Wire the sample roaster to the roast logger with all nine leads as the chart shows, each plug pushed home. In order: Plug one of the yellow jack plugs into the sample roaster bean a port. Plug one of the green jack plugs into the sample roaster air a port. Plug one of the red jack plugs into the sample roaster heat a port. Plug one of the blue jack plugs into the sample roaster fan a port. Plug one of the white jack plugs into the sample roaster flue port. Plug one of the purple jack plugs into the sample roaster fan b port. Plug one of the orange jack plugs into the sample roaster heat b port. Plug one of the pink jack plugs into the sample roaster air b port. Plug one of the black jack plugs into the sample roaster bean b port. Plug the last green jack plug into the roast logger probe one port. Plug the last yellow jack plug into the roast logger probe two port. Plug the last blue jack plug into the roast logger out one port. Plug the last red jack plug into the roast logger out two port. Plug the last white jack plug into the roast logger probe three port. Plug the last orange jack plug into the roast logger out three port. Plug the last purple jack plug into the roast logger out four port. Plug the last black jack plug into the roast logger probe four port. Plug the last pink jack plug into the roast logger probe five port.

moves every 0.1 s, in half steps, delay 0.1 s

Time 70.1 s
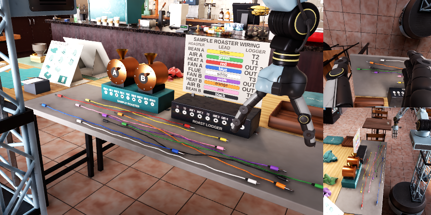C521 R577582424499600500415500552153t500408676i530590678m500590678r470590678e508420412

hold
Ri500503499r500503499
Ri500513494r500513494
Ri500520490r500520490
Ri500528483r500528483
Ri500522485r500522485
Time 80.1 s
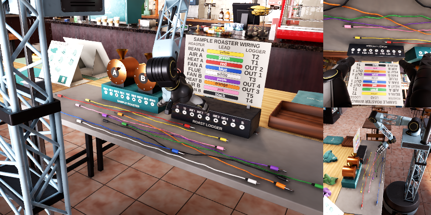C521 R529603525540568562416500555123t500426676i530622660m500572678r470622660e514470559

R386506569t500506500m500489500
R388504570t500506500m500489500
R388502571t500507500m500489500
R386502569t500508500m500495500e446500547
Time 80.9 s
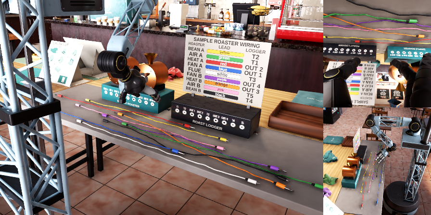C521 R485604553541567561417501555086t500442676i530622660m500551678r470622660e491471580

R388502571t500499500i500503497m500499500r500503497
R386504569t500502500e434504537
R386502570t500504500i500505496r500505496e437498535
R389502569e437498532
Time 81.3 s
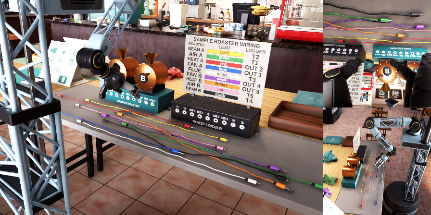C521 R462605568541567561417501555080t500445676i530621660m500548678r470621660e477472588

R389502569i500503497r500503497e429498532
R393504566e434500528
R401502560e439498524
R423502547e452498518
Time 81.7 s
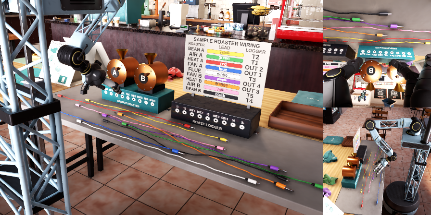C521 R440606582541567561417501555077t500448676i530625657m500549678r470625657e464472595

R444500534e468500511
R468502518e484500507
Re496498502
R499498502
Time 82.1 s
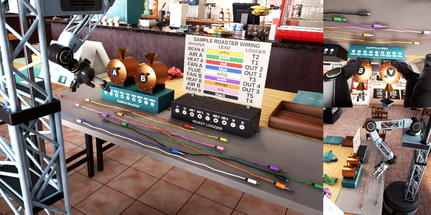C521 R427606589541567561417501555077t500448676i530625657m500549678r470625657e456472597

hold
hold
hold
hold
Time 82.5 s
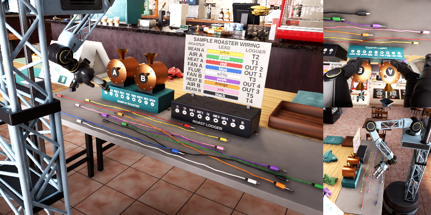C521 R427606590541567562416500555077t500448676i530625657m500549678r470625657e456472597

R486494520498490503500t500502500m500498500
R473492542495476504500t500506495m500494494
R464490560491462507500t500509490m500491489
R463494566490454508500t500511485m500490485e499418497
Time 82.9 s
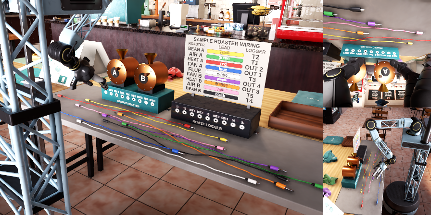C521 R425605593535569564413500549073t500450675i530625657m500546677r470625657e455468598

R468498569488448509500t500511486m500490487e509422489
R473506565486446508500t500510490m500490492e514424488
R476510560487446506500m500490497e517436487
R478512557485446505500m500490499e518444485
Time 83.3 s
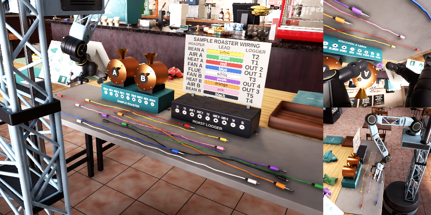C521 R416606608507575565401498513042t500466658i530625657m500531660r470625657e454453597

R482516554485446505500t500502501m500489500
R484518554485446502500t500504502m500495500
R484522554485446502500t500506501m500495500
R484524554484446500500m500498500
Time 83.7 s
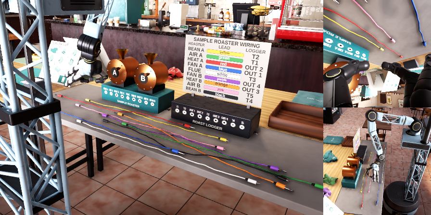C521 R412610619483581556403496476028t500470658i530625657m500521660r470625657e456444595

R486528555485448498500t500504500e532502489
R486530555486448496500t500504500
R487534557486448496500t500504500
R487536560487448495500t500505500
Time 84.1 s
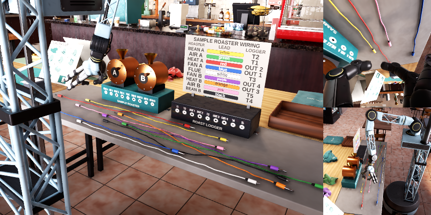C521 R408616629467586539418494444021t500475658i530625657m500519660r470625657e460444593

R487542560487450495500t500503499i500498502m500494498r500498502
R487542560490456494500t500501500i500500501m500499500r500500501
R493536551491468495500t500501499m500498499
R493526540495478497500t500501500m500503501
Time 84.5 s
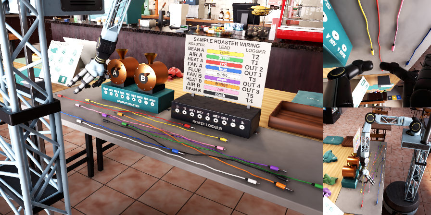C521 R405624641461590520440492420015t500478658i530625657m500517659r470625657e471457591

R495516520
R498506508i500501499r500501499
hold
hold
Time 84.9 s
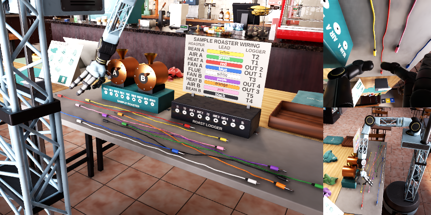C521 R404627645461591516446491417017t500479658i530623658m500519660r470623658e476467589

Ri500502498
Rr500502498
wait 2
R488512497500506500500t500498500m500501500
R474524496500514500500
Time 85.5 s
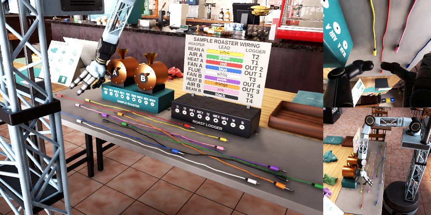C521 R404627645461591516445491417017t500479658i530623659m500519660r470623659e476466589

R461536495500524500500
R462540501501530498500m500501500
R476544509501534498500
R492544521501532498500
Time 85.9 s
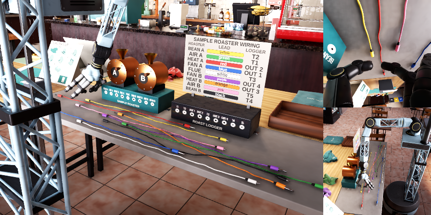C521 R398633644464591521434491425020t500477658i530623659m500520660r470623659e462466596

R502550524499526497500
R500552523501518498500
R496546514501510498500
R498530508
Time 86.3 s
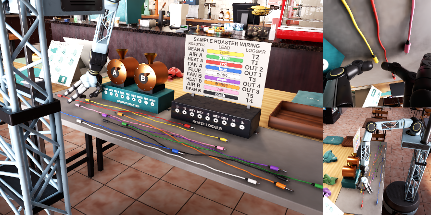C521 R397643649469591527421491439020t500477657i530623659m500520660r470623659e449472599

R498514503
R499504502500500500500
hold
Rt500500501
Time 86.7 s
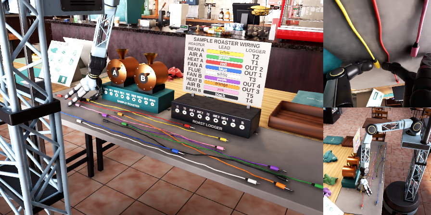C521 R397647650470591528420492440020t500477657i530623659m500520660r470623659e447476600

Rt500502501i500502498m500498500r500502498
Rt500505501m500495500
hold
Rt500504500m500495500
Rt500503500m500495500
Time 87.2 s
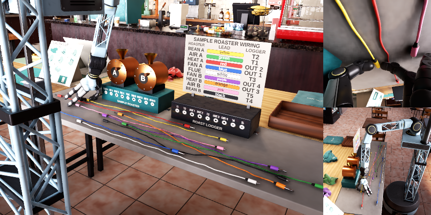C521 R397647650470591528420492440013t500481658i530622659m500517660r470622660e447476600

Rt500503500m500495500
Rt500503500m500495500
Rt500500499i500502498m500497498
Rt500504497i500499500m500491494r500499500
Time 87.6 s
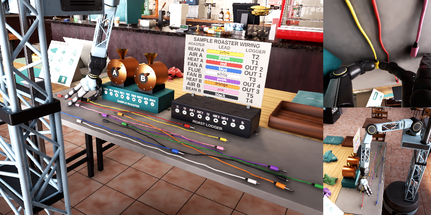C521 R397647650470591528420492440006t500483658i530622659m500513661r470622660e447476600

Rt500507495i500496504m500485490r500496504
Rt500506497i500493506m500489494r500492506
Rt500506496i500491507m500488493r500493505
Rt500507496m500487492r500492506
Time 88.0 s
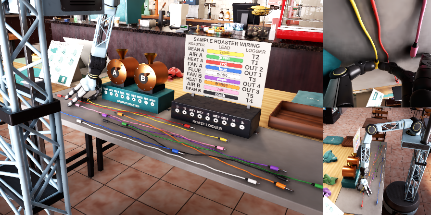C521 R397647650469591528420491440005t500483657i530620661m500512660r470618663e447476600

Rt500508495i500491507m500485491r500492505
Ri500491507r500493505
Rt500510495m500484491r500497502
Ri500491506r500497502
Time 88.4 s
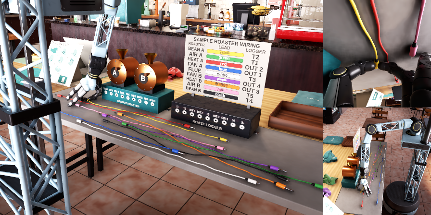C521 R397647650469591527420491440005t500483657i530617664m500511660r470607671e448476599

Rm500483490r500501499
R503494499t500513492m500479486
R508480495t500514491m500478485
R512460488t500515492i500492505m500477485
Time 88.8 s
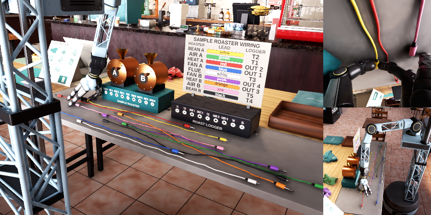C521 R397647650469591527420490440005t500484658i530614666m500511660r470603673e449476599

R517436480i500492505
R517436475499508502500t500512493i500492505m500481488r500504497
R522456478495524509500i500492504e531456491
R520482482491540515500t500513492i500495502m500478486r500505497e545486487
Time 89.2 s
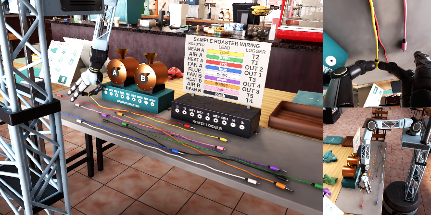C521 R400636647470591528419491442004t500484658i530604672m500512661r470603674e449464599

R523490486489550519500t500514491i500497501m500476484e550500486
R518490485490554520500i500496502e554504483
R520490486494554522500i500496502e558508481
R520492486496554523500e559510479
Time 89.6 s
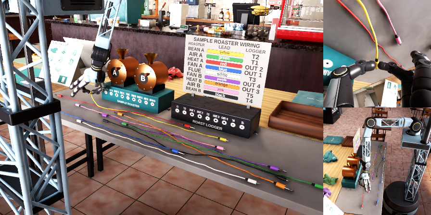C521 R404633643469589532407478471004t500484658i530598675m500512661r470607671e458462597

R520492486498554522500e560518478
R521494489500556523500e568526473
R522496487503554523500e571536470
R524500491505554524500
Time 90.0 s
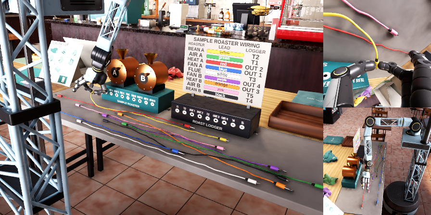C521 R407631641470585543407463508004t500484658i530595676m500512661r470608671e469465592

R523506497507554523500
R522514506508548519500
R521522515508538514500
R519522523507524509500
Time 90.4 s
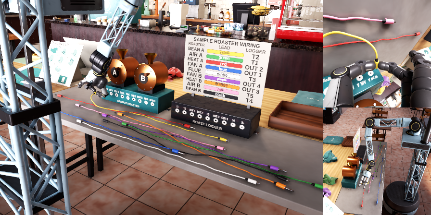C521 R412632641476580556423450539004t500484658i530595676m500512661r470608671e482475586

R516520524504512505500
R512510519t500513492i500499500m500478486
R506504510t500510494i500497501m500483490r500499501
Rt500507496i500497501m500488493
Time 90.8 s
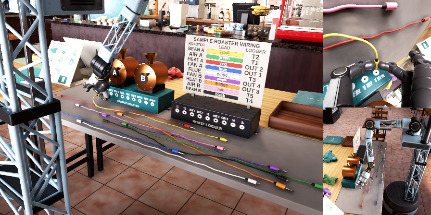C521 R415636645479577560430445546004t500484658i530594677m500512661r470608671e484482584

R500500500i500499500
Ri500501500r500501499
hold
Rr500499500
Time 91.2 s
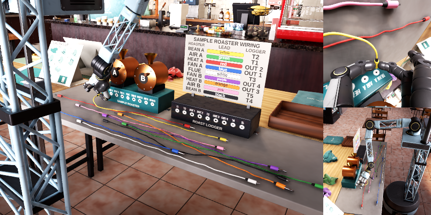C521 R416636646479577561430445545004t500484658i530593677m500511661r470606671e485482583

Rr500497502
Ri500500499r500496502
R502500501r500496502
R504498509
R509498517497500501500i500501500r500497501
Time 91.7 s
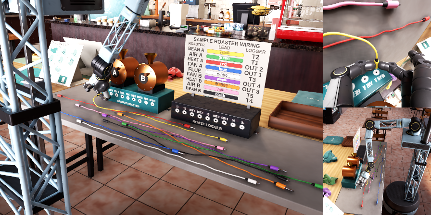C521 R416636646479577561430445545004t500484658i530593677m500511661r470602673e485482583

R511498521r500497502e503494499
R510498518r500496502e508502495
R509500512e504500498
R507498511r500499500e500498500
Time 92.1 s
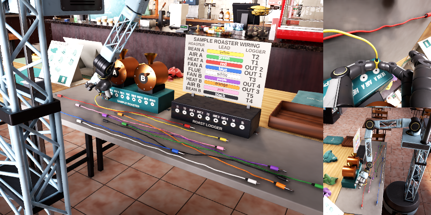C521 R417636649479577560430446546004t500484658i530594676m500511661r470599675e485482583

R506500510r500499500
R507500509
R506500506r500497501
hold
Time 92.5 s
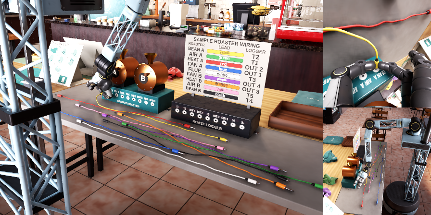C521 R419636651479577560430446546004t500484658i530594676m500511661r470597676e485482583

Rt500509495m500486492
Rt500510494m500484490
Rt500511493m500482489
Rt500516490i500501500m500476483r500501500
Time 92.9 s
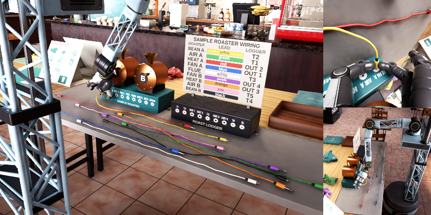C521 R419636651479577560430445546004t500484658i530594676m500511661r470595676e485482583

R502500504t500518488m500473480
R506500506m500472480
R508498510t500519487i500499500m500471479r500499500
R511498513
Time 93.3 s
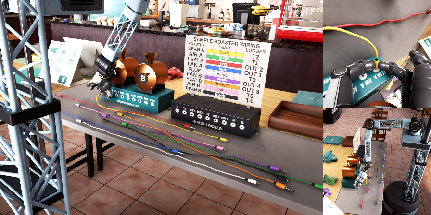C521 R419636652479578560430445546004t500484658i530596676m500511661r470596676e485482583

R511500516
R511500516
R514498520
R514498520
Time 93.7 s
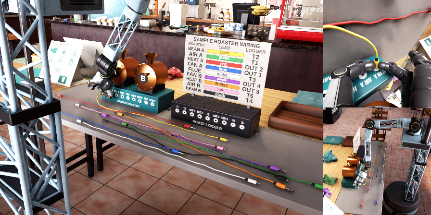C521 R420636653479578559430445546004t500484659i530594676m500511661r470594676e485482583

hold
R510500515
hold
hold
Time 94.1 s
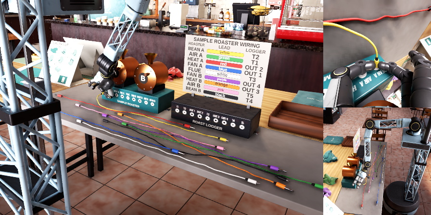C521 R420636653479578559430446546004t500484659i530594676m500511661r470594676e485481583

R502500504500500500500t500510494m500484491
R498500496t500499500m500499500
R497500493m500501500
Rt500499500
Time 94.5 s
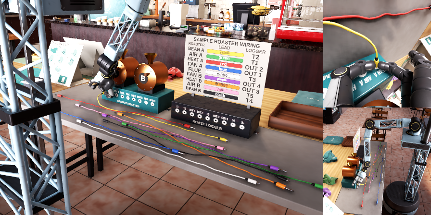C521 R421636654479578559430445546004t500484659i530594676m500511661r470594676e485481583

Rt500498500m500501500
R498502496m500502500
R491504492505502499500t500495500i500502499m500506500r500502499
R486506485510504499500i500515492m500507499r500515492
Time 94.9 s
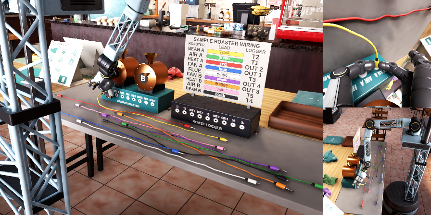C521 R421636653479578559430446546006t500483659i530594676m500512661r470594676e485481583

R482508480514504499500i500517491r500517491
R483508481514504499500t500499499i500517490m500502499r500517490
Ri500516489r500515489e509530489
R495502497i500513490r500513490
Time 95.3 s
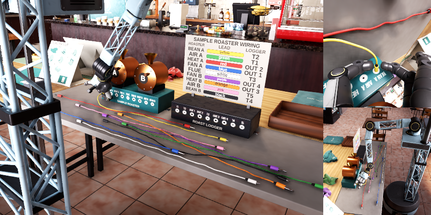C521 R417637650481573566431442543017t500479658i530610668m500519660r470610668e486487582

R500500500i500509492r500510492
Rt500502500i500505495m500499500
Rt500505500m500495500
Ri500502499
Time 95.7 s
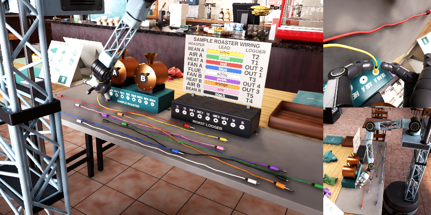C521 R417637650481572567431442543016t500479657i530623658m500519660r470623658e487489581

Rt500504500m500495500
Rt500503500m500495500
Rt500503500m500495500
Rt500503500m500495500
